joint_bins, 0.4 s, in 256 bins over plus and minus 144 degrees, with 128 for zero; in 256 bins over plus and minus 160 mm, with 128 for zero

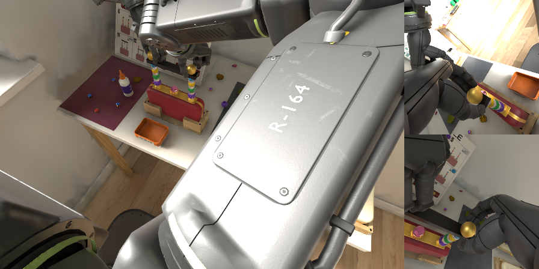R joints 111 17 -121 107 64 -69 110, 529 -34 256, 0 0 -100, 98 -21 0, 32, tips 13 17 104, 20 62 105, 5 62 105, -8 34 56, -18 33 50. L joints 91 32 -98 75 129 -73 -79, 530 87 255, 0 0 -100, 41 91 0, 32, tips 13 -17 105, 20 -62 105, 5 -62 105, -8 -34 55, -18 -33 50. Torso joints 788. Base. Camera 149 -220 644, 47 17 -87, 41 -91 4

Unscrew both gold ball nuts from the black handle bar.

128 128 128 128 128 128 127 58 128 132 128 128 124 128 128 124 128 128 128 128 128 128 128 128 128 128 128 128 128 129 56 128 123 128 128 132 128 128 132 128 128 128 128 128 128 128 128 128 128 128
